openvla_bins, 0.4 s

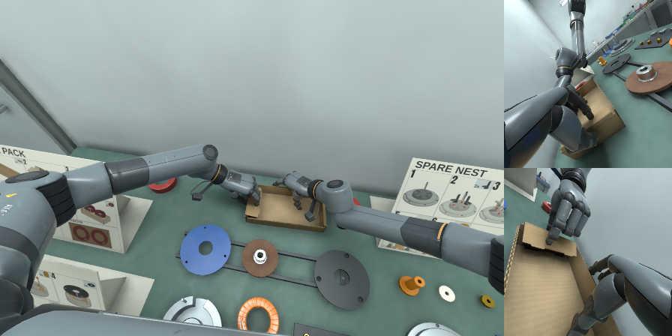R 124 90 805, -15 44 89, -63 -73 25, 71, tips 18 -17 118, 28 97 126, 6 44 76, -13 40 67. L -5 112 759, 30 62 73, -94 9 32, 12, tips 17 -26 124, 25 -66 125, 6 -44 75, -13 -41 67. Base. Head 6 52. Camera 718, 0 -62 -79

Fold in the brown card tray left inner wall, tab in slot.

128 128 128 128 128 128 196 128 128 128 129 133 127 128 128 127 128 128 128 128 129 129 128 128 128 31 128 128 128 128 128 128 128 128 128 128 128 128 128 128 128 128 128
